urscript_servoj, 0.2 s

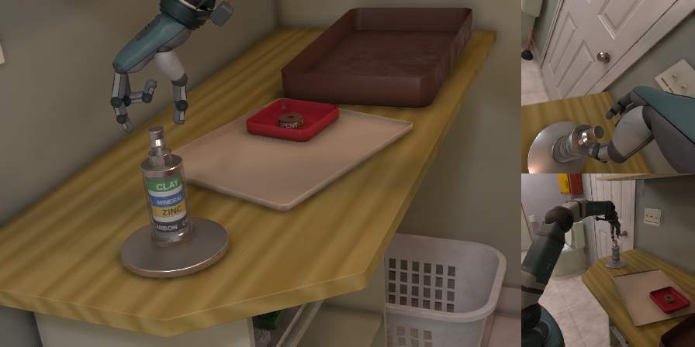R joints -17 36 61 46 0, 722 220 204, 0 0 -100, 96 30 0, 33, tips 15 14 125, 15 81 126, 6 43 75. Torso joints 530. Base. Camera 374 1159 565, 20 -89 -42, -98 -17 -10
servoj([-0.2992, 0.6212, 1.0678, 0.8087, -0.0023])
rq_move(166)
set_thumb([0.015, 0.014, 0.125])
set_index([0.015, 0.081, 0.126])
set_middle([0.006, 0.043, 0.075])
set_torso([0.530])
set_base([0.000, 0.000, 0.0000])

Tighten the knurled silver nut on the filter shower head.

servoj([-0.2988, 0.5388, 1.1418, 0.8177, -0.0026])
rq_move(144)
set_thumb([0.015, 0.008, 0.124])
set_index([0.015, 0.086, 0.125])
set_base([0.000, 0.000, 0.0002])
